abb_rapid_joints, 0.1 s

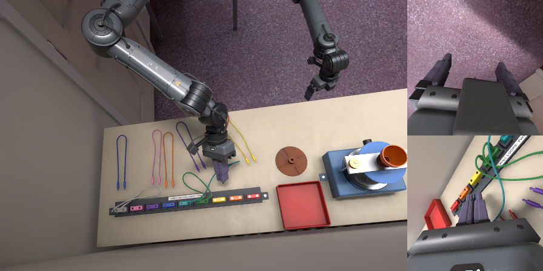R joints 86 62 -109 98 -34 -42 -5, 628 -418 843, 69 -25 -68, -68 -52 -51, 6. L joints 5 -1 -17 89 6 -94 12, 445 130 629, 0 0 -100, 0 -100 0, 94. Torso joints 339. Base. Camera 791 -454 1638, -37 5 -93, 43 89 -12
T_ROB_R: MoveAbsJ [85.9,61.7,-109.1,97.9,-33.9,-41.5,-5.5], vmax, fine, tool0;
T_ROB_R: g_MoveTo 6.1;
T_ROB_L: MoveAbsJ [4.5,-1.1,-17.3,88.9,5.7,-93.6,11.6], vmax, fine, tool0;
T_ROB_L: g_MoveTo 94.0;
Set_torso [338.9];
Set_base [0.0,0.0,0.0];

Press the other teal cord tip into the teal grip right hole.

T_ROB_R: MoveAbsJ [81.9,65.4,-102.4,97.6,-35.7,-39.6,17.1], vmax, fine, tool0;
T_ROB_R: g_MoveTo 0.0;
T_ROB_L: MoveAbsJ [4.5,-1.1,-17.3,88.8,5.7,-93.5,11.7], vmax, fine, tool0;
